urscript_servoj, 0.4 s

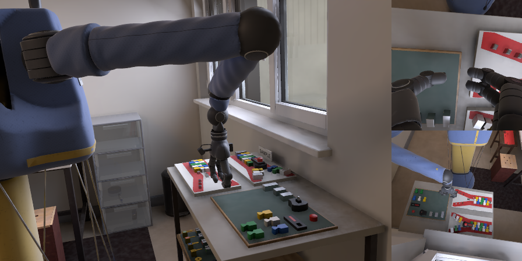R joints 95 41 -117 121 -67 -10 86, 603 -207 58, 1 1 -100, 15 99 1, 40, tips 0 -32 158, 15 30 160, -15 30 160. Torso joints 743. Camera 59 -1309 537, 37 90 -21, 92 -39 -7
servoj([1.6538, 0.7107, -2.0488, 2.1152, -1.1752, -0.1709, 1.5094])
rq_move(189)
set_thumb([0.000, -0.032, 0.158])
set_index([0.015, 0.030, 0.160])
set_middle([-0.015, 0.030, 0.160])
set_torso([0.743])

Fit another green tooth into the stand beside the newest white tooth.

servoj([1.6731, 0.9272, -2.0967, 2.1515, -1.1695, -0.1953, 1.3227])
set_index([0.015, 0.031, 0.161])
set_middle([-0.015, 0.031, 0.160])
set_torso([0.745])
